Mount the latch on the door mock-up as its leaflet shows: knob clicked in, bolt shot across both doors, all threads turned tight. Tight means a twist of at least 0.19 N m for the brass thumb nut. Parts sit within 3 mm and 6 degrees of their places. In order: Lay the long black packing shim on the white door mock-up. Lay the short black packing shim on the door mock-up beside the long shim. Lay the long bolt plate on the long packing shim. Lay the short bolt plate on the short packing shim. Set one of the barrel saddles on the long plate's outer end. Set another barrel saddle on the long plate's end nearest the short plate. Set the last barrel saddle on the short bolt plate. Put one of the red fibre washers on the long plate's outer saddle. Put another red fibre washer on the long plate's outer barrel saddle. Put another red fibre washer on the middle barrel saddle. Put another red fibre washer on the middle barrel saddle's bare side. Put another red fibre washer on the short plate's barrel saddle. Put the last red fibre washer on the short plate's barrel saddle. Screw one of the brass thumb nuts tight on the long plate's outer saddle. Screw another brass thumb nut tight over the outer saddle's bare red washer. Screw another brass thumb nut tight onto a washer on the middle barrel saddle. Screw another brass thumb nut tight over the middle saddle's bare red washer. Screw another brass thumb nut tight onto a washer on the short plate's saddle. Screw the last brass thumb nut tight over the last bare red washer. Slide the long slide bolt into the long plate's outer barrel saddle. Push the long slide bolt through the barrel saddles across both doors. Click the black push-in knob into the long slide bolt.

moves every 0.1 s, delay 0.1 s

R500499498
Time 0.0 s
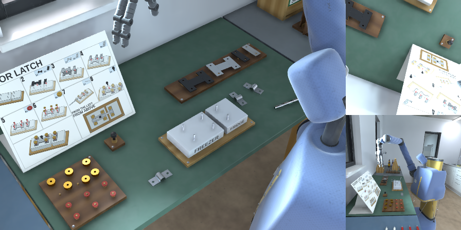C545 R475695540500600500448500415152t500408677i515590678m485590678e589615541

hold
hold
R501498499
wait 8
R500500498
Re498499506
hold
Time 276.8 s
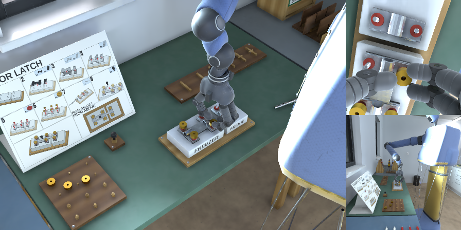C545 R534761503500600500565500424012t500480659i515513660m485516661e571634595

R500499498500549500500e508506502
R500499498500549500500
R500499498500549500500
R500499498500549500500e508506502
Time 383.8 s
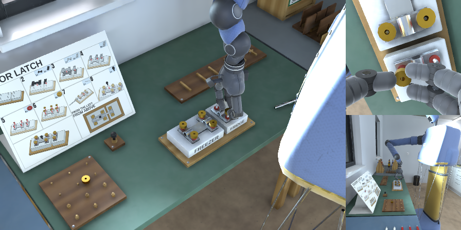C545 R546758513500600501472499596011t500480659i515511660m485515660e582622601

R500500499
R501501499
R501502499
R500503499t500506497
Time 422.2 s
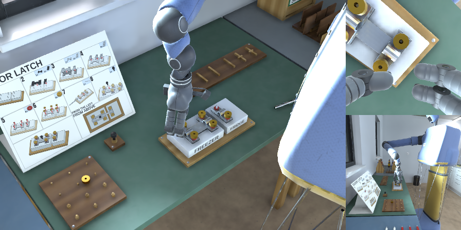C545 R501754489500600500483500401025t500475659i515523660m485523660e543631580

R449498473500474501500
R450498472500473501500e460493467
R450498472500473501500e461491466
R450498472500474501500
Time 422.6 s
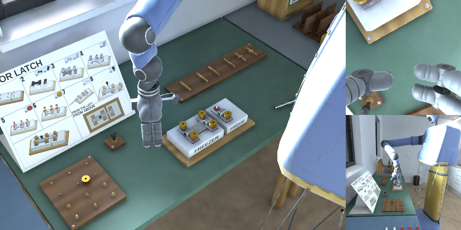C545 R479754478501600500522500402025t500475659i515523660m485523660e525628565

R450499472500474501500
R449500473500473501500
R449502473500473501500
R450505473500474501500e469495458
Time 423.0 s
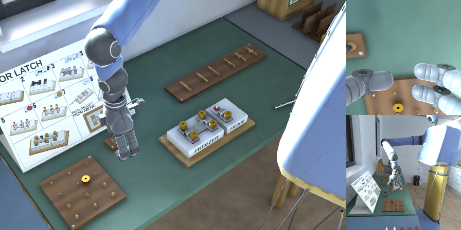C545 R458755467501600500558499418025t500475659i515523660m485523660e511626549

R453510474500474501500e471497457
R458515476500474502500e475501459
R470521483500476502500
R480522488500479501500
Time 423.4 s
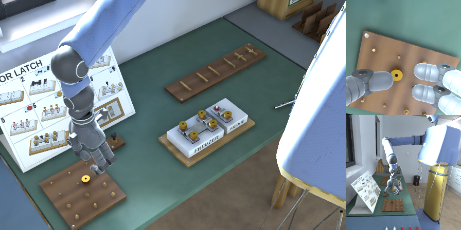C545 R440761457501600500584499445025t500475659i515523660m485523660e500626532

R490520494500484501500
R496515497500490501500
R500508500
R501502499500499501500
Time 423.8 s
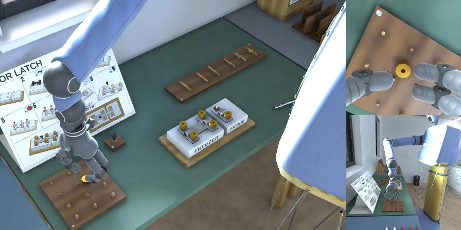C545 R437768456501600500591499460025t500475659i515523660m485523660e498629527

hold
hold
hold
R500501499500501500500
R500504499501502500500
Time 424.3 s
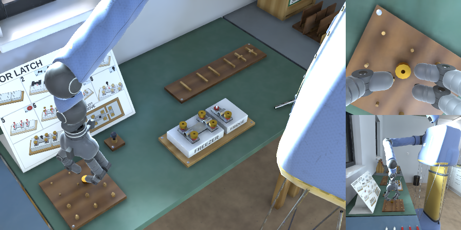C545 R437768456500600500591500460025t500475659i515523660m485523660e498629527

R501506499501502500500
R501507499500502500500
R500508499
R500507499
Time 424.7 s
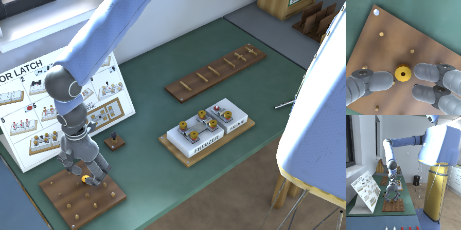C545 R437771456500600500590500457025t500475659i515523660m485523660e498632526

R501504499
hold
R500500499
R500499499t500505500i500496500m500496500
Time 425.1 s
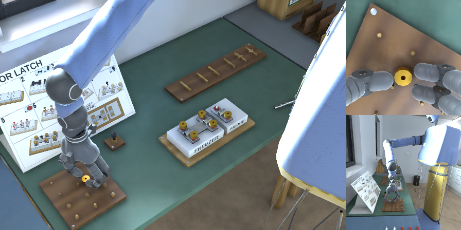C545 R437773456500600500590500457025t500475659i515523660m485523660e498632526

Rt500506500i500495500m500495500
Rm500495500
Rt500504500i500495500m500495500
Rt500503500i500495500m500495500
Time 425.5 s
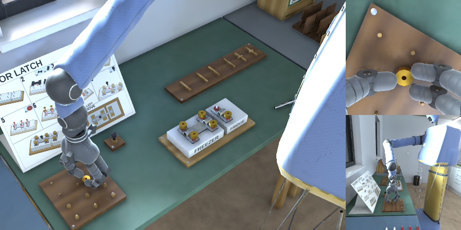C545 R437773456500600500590500457014t500481659i515518660m485518660e498632526

Rt500503500i500495500m500495500
Rt500499500i500499500m500499500
Rt500501498i500499499m500498499
Rt500503497i500497498m500497498
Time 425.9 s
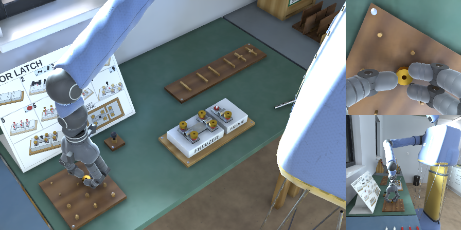C545 R437773456500600500590500457012t500481659i515515660m485516661e498632526

Rt500505497i500497498m500496498
hold
Rt500506497i500496498m500495498
hold
hold
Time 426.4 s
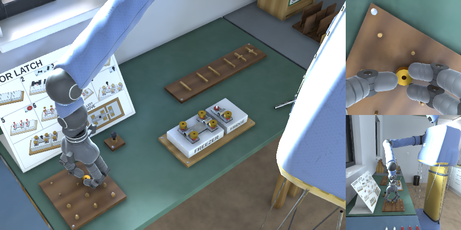C545 R437773456500600500590500457012t500481659i515515660m485516661e498632526

R500491499
R501480499
R507467503500496500500
R515461508500492500500
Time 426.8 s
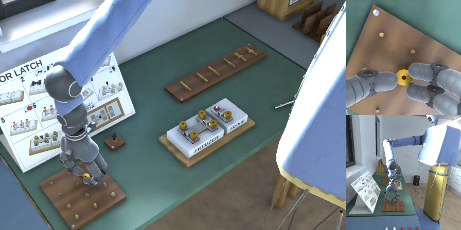C545 R437768456500600500590500457012t500481659i515515660m485515661e499628529

R527462516500485500500e509465527
R538470524500478500500
R545479529500473500500
R548488531500470499500
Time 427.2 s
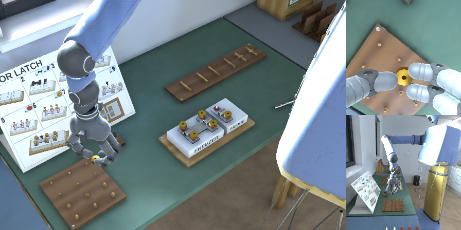C545 R450754464499600500598501481012t500481659i515515660m485515661e505613544

R549494532501470499500
R549497531500470499500e524480533
R549498531500470499500
R550499531500469499500
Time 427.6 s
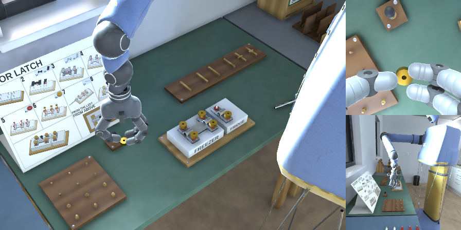C545 R470752478499600500597501525012t500481659i515515660m485515661e515604558

R550500531500469499500
R550499532501470499500
R549499532501470499500
R549499531500470499500e544507539
